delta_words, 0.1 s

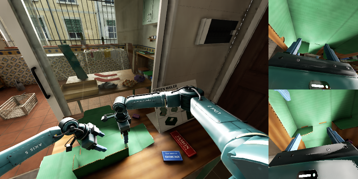R -63 493 356, 1 100 -1, -39 1 92, 90. L -171 509 317, 50 85 20, -38 1 92, 79. Base. Camera 582, 0 50 87, 100 0 0

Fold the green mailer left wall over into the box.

R right 1 down 4 away 2 tipaway 1 close 1 L left 4 up 41 near 31 close 40 B500500500
